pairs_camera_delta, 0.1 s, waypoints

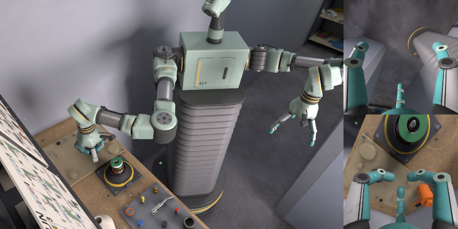R -318 161 1000, -6 73 69, -57 54 -62, 30, tips 0 -22 133, 20 12 132, -21 12 132. L 458 56 939, -5 72 70, -99 5 -13, 142, tips 0 82 147, 71 -41 147, -71 -41 147. Base. Camera 929, 5 -72 -69

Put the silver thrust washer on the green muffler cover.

R: position x=-70 y=-9 z=+19 rotation rx=-0.4 ry=+0.8 rz=+1.4 grip=-5 thumb thumb_x=+0 thumb_y=+0 thumb_z=+0 index index_x=-1 index_y=-1 index_z=-1 middle middle_x=+1 middle_y=-1 middle_z=-1 | L: position x=+1 y=+0 z=+0 | base forward=+0 left=-1 turn_left=+0.0
